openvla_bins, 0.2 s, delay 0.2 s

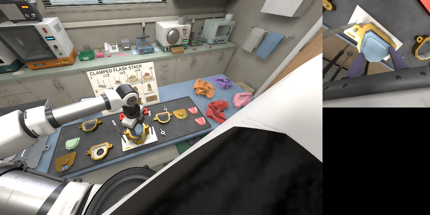R -122 104 552, 0 66 75, 35 -70 62, 59. Base. Camera 611, 0 -66 -75

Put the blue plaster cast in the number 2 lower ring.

128 130 130 128 128 128 123 128 128 128
